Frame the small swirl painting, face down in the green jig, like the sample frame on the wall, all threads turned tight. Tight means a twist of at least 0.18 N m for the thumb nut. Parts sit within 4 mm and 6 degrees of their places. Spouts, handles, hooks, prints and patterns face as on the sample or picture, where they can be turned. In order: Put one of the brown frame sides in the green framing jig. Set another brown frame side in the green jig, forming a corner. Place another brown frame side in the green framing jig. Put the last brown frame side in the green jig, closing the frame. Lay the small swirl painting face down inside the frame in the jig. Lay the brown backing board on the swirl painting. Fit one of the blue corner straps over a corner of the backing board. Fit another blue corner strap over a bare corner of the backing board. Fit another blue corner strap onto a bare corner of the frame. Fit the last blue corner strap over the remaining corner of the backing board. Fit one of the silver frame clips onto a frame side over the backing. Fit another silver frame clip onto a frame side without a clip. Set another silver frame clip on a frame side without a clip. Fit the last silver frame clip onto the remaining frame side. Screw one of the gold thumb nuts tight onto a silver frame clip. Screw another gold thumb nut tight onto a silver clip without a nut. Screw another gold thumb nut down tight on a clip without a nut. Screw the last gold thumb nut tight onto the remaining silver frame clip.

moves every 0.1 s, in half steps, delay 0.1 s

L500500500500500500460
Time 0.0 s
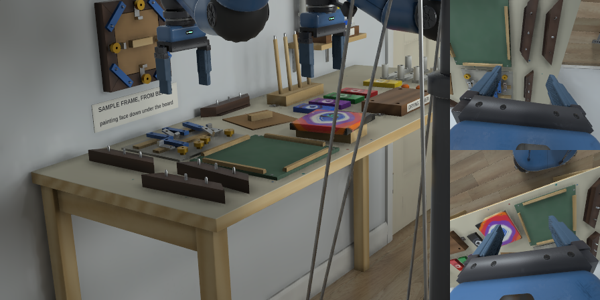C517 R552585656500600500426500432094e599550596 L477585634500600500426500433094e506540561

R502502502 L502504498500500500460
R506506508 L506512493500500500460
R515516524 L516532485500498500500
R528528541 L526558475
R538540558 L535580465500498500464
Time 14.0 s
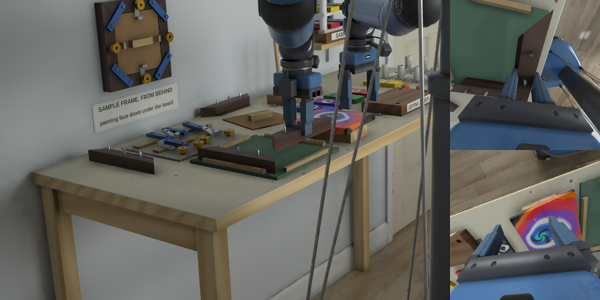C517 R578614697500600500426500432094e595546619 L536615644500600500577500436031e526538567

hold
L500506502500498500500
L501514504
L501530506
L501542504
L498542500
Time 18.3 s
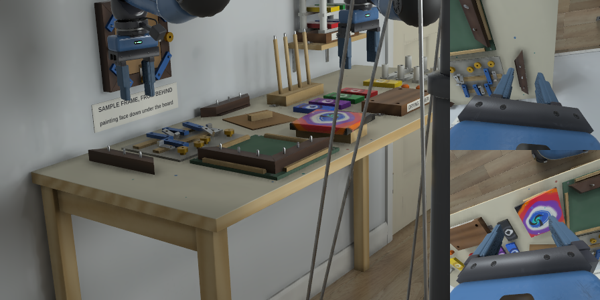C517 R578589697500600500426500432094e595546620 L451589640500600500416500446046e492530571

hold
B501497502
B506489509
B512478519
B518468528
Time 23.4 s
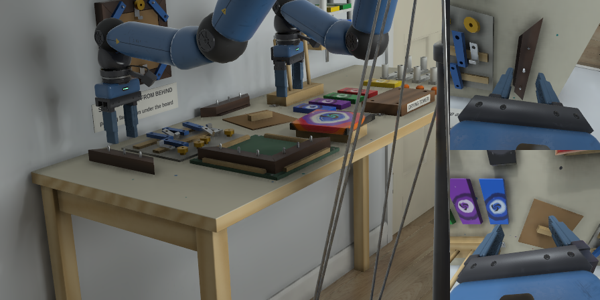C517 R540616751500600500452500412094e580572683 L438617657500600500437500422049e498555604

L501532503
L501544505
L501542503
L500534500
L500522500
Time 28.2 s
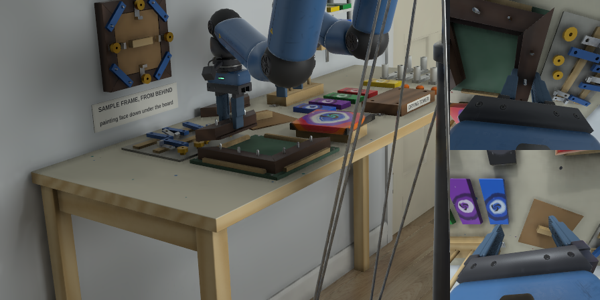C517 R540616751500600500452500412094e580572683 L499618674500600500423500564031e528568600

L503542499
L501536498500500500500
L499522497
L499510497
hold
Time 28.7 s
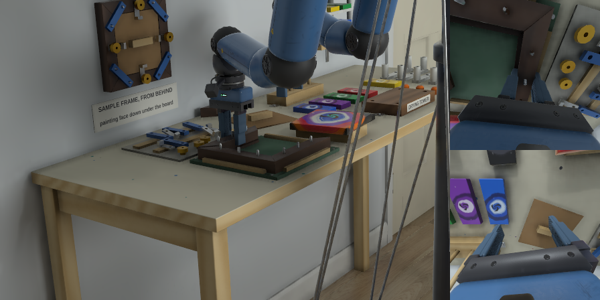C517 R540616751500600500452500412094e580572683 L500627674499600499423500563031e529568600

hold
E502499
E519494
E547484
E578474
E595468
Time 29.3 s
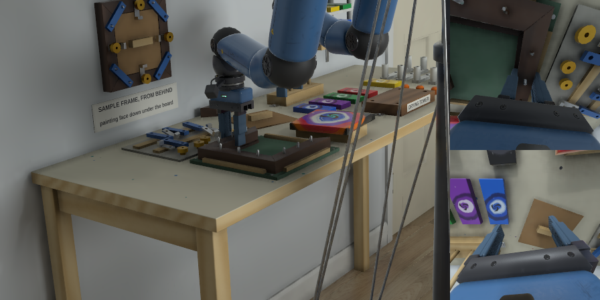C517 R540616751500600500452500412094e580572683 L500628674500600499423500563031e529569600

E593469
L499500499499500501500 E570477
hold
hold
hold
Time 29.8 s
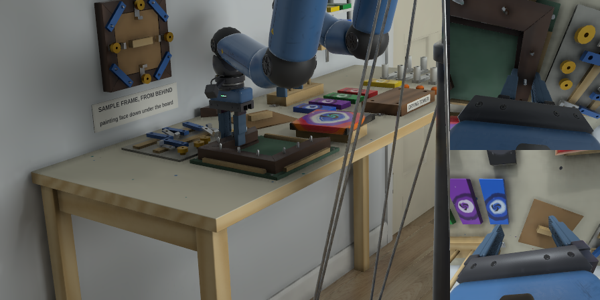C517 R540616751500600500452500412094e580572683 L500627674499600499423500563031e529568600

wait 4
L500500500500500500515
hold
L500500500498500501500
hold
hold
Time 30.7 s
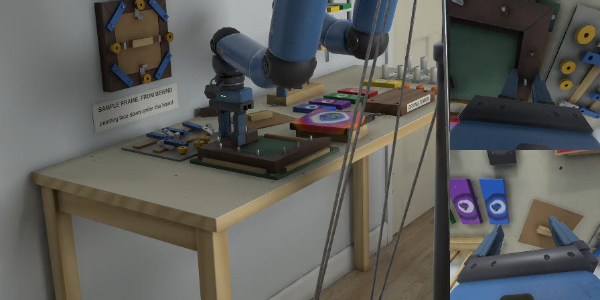C517 R540616751500600500452500412094e580572683 L500628674500600499423500563036e529568600

hold
R496500502500498500460 L500494500
R492500507501492502460 L500486500
R481500515502478504460 L500470500
R463500528504462507460 L500452500
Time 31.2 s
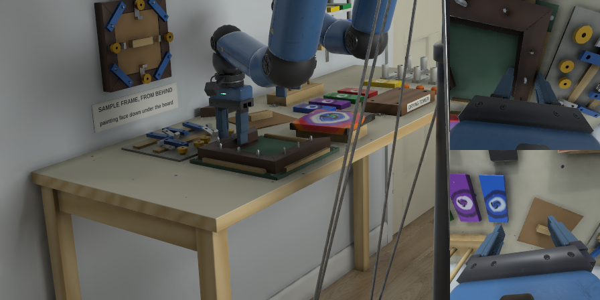C517 R539616752499600500456500410083e580572684 L500625674499600499423500563046e529568600

R444500540506444511472 L488450486
R431500549507432512500 L465462465
R423500554511424512500 L443476442
R421500555513420511500 L426488424
R422500553516420512500 L416494414502500499500
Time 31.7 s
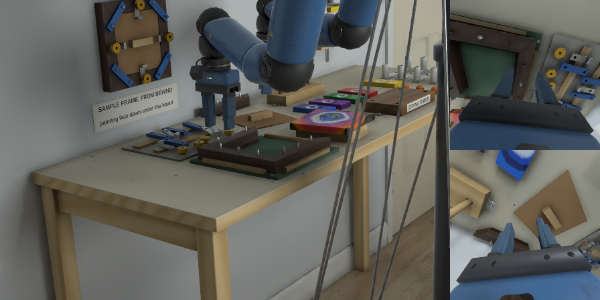C517 R521616764488599503515505401048e572567694 L491615665499600499423500563046e527570596

R423500554517422511500 L414494410
R430500550519430510500 L420494417
R441500542516442509500 L430496427
R459500529513458507500 L448498447
R476498518509476504500 L469498469
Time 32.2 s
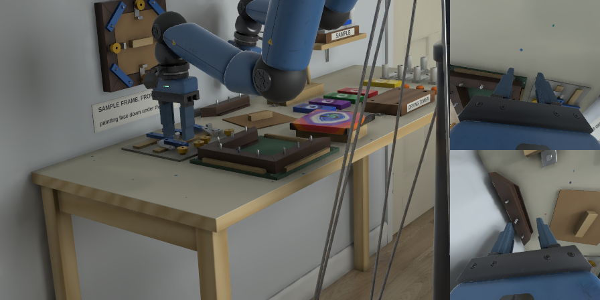C517 R503617777477597506570521432048e562557707 L469614643500600500423500563046e523572586

R490498508505490502500 L486498487
hold
hold
R500500500
L500500500
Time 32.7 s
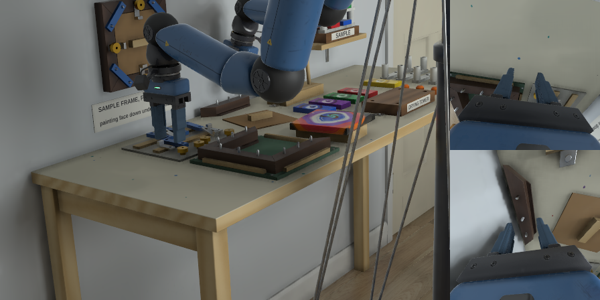C517 R500616779475597508575524438048e561555709 L466614640500600500423500563046e522572585

R500500500
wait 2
R498506501
R496516502
R491530505
R488540507
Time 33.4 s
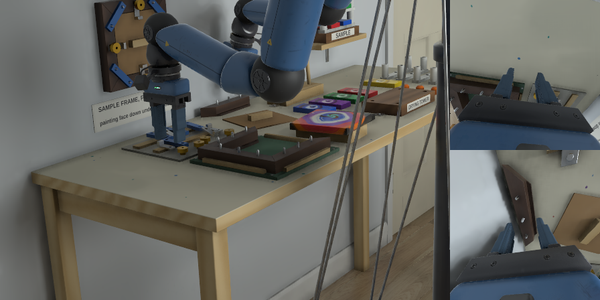C517 R500618779475597508575524438048e560554709 L466614640500600500423500563046e522572585

R490538508
R494530506
R495520503
R498512501
R500504500
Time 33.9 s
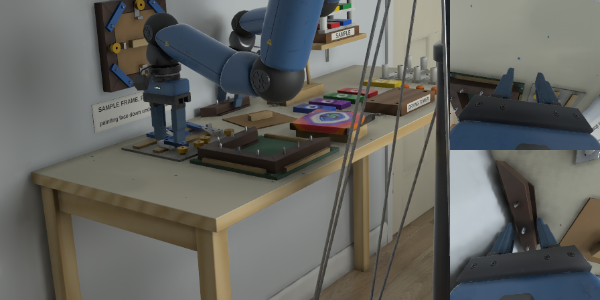C517 R497628781475597508575524438048e557549713 L466614640500600500423500563046e522572585

hold
hold
R500500500498500501460
R500500500498500501460
R500498500500500500460
hold
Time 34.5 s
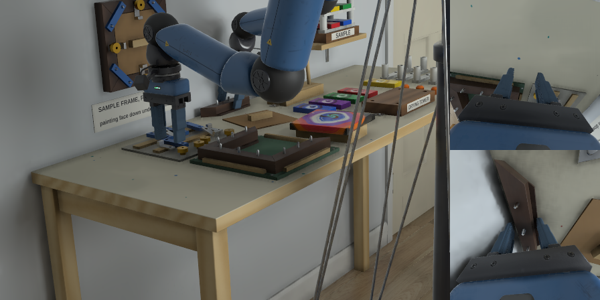C517 R497628781475596507574524438048e556548714 L466614640500600500423500563046e522572585

hold
R500500500500500500465
hold
hold
hold
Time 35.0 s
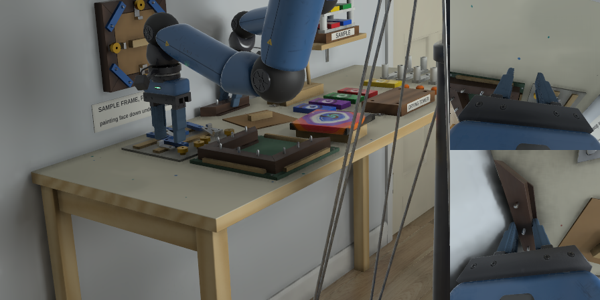C517 R497628781475597507574524438032e556548714 L466614640500600500423500563046e522572585

hold
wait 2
R502496499
R502484499
R501462497
R502444492500504500500
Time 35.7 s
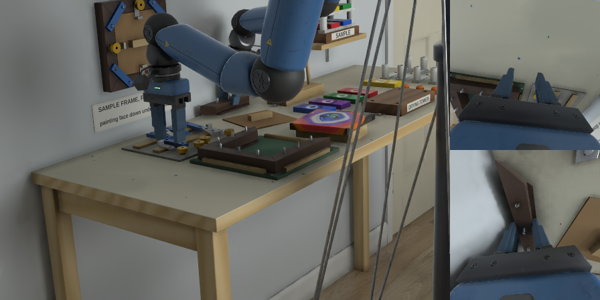C517 R498625781475597507574524438031e557549713 L466614640500600500423500563046e522572585

R509446475499512498500
R517460452498520496500
R526478426496532497500
R535492405494542497500
R538498392493546495500
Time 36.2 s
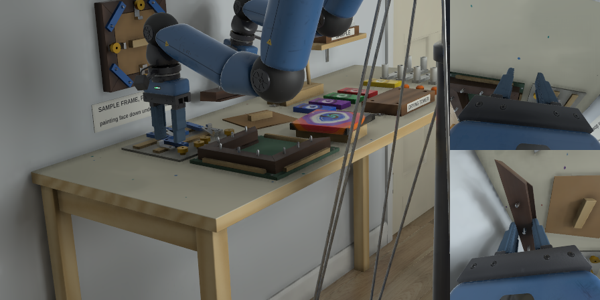C517 R502615768478597510561522424031e563560701 L466614640500600500423500563046e522572585

R540500386493548495500
R541502384492550498500
R539502385492550498500
R539502385491550496500
R539502385490550499500
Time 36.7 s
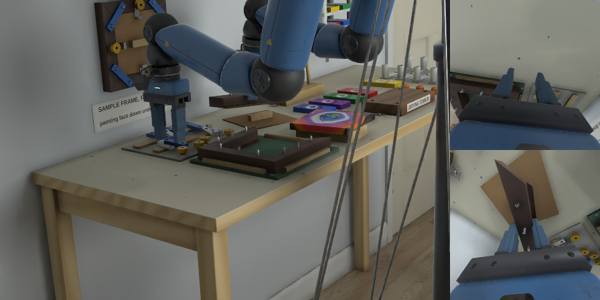C517 R513615737487598512520515403031e576572678 L466614640500600500423500563046e522572585

R539502385491550500500
R538502383491550500500
R538502383491550500500
R539500385489550501500
R537500386490550503500
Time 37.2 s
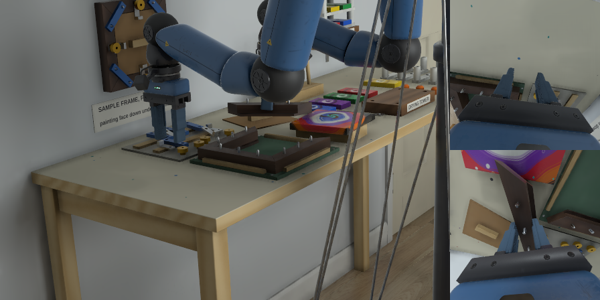C517 R524615705492599510473507404031e593576661 L466614640500600500423500563046e522572585

R537502388492548502500
R531502403493542504500
R525502422493534504500
R516502450495522503500
R507502476498510501500
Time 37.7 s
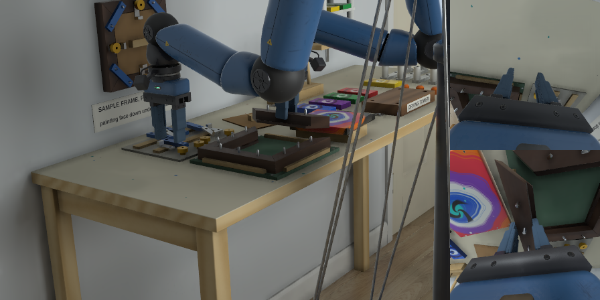C517 R532615680492599507439501421031e612574656 L466614640500600500423500563046e522572585

R501502490497504499500
hold
hold
hold
hold
R500502500505500497500
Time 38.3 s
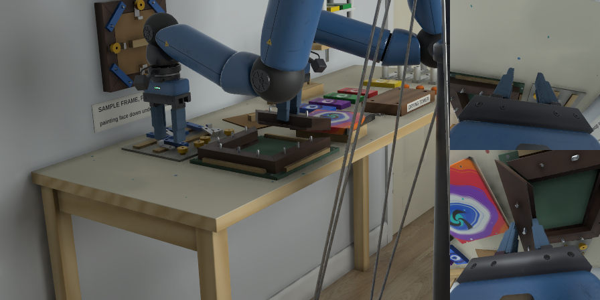C517 R533615678492600506437500423031e613574656 L466614640500600500423500563046e522572585

R499510498511500494500
R499526498510500492500
R500538500510502492500
R499538498
R500534496
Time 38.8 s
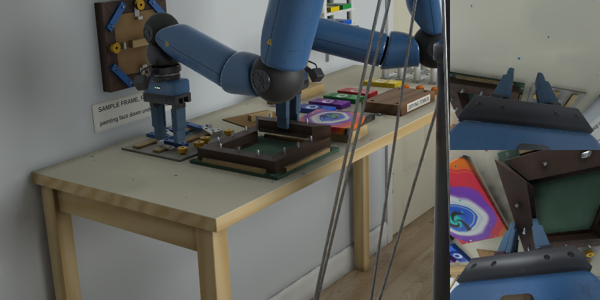C517 R533620678497599513436509424031e612574658 L466614640500600500423500563046e522572585

R501522497
R501510497
R501504497
hold
hold
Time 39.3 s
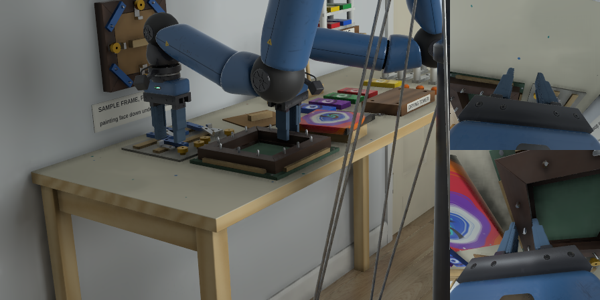C517 R532626677498599514436509424031e613574658 L466614640500600500423500563046e522572585

R500502500499500498515
hold
hold
R500500500
hold
hold
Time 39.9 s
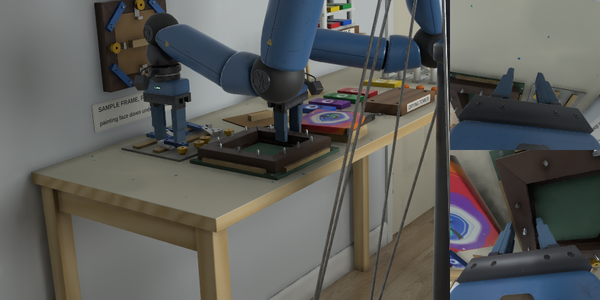C517 R532626677498599514436509424046e612574658 L466614640500600500423500563046e522572585

R500496500
R500490500
R500478500
R500464500
R502460499496500500500
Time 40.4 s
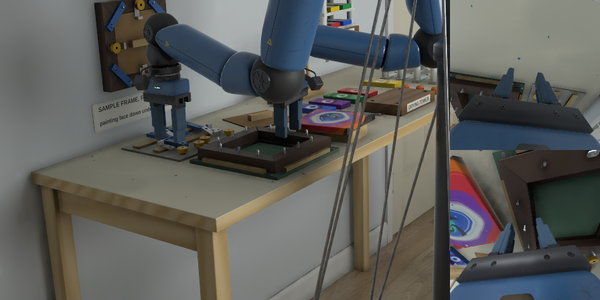C517 R533622677498599514436509424046e612574658 L466614640500600500423500563046e522572585

R500464496485500497500
R500474496480500497500
R500486496483500498500
R501496497490500499500
hold
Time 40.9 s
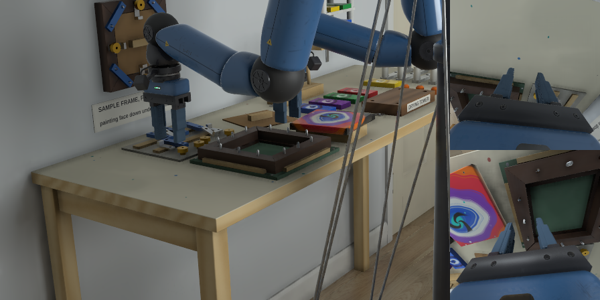C517 R533615676500600501436500423046e609574657 L466614640500600500423500563046e522572585

hold
B499500499
B492502490
B478506473
B464510455
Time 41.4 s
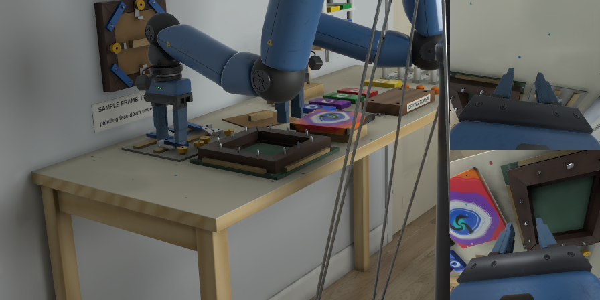C517 R535616676500600500435500424046e610575656 L468614642500600500424500565046e523572585

B455513444
B452515441
B455514445
B464511454
B478507470
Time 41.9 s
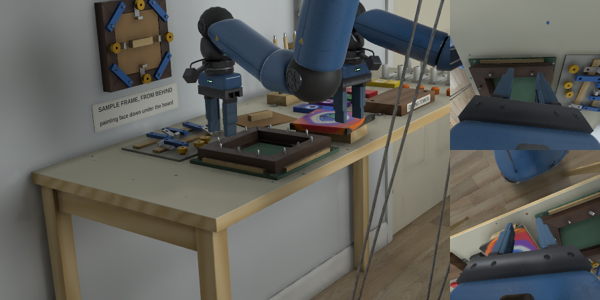C517 R570615665499600501420500439046e636575632 L497613645499600500439499579046e536572580

B493503488
hold
hold
hold
hold
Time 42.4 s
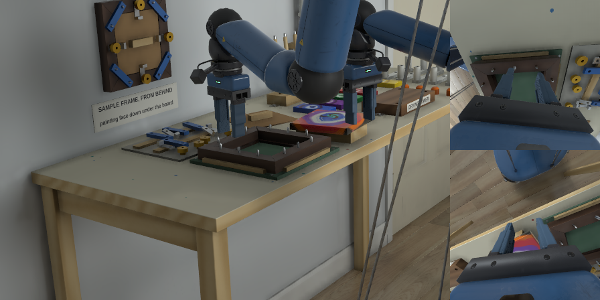C517 R572616664500600500418500442046e641575625 L499614647500600500442500581046e539572579

hold
hold
hold
hold
hold
